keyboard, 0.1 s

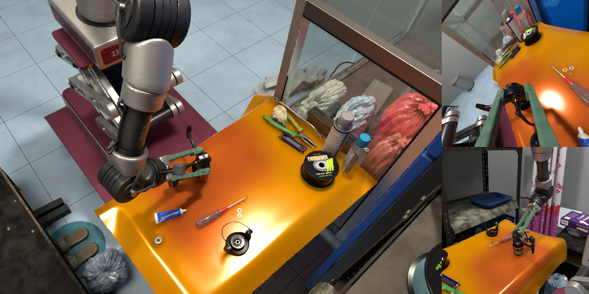R -20 797 516, 62 56 55, 34 45 -83, 41. Camera 909, 3 82 58, 100 -4 0

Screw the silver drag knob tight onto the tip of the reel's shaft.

> a1 e4 x9
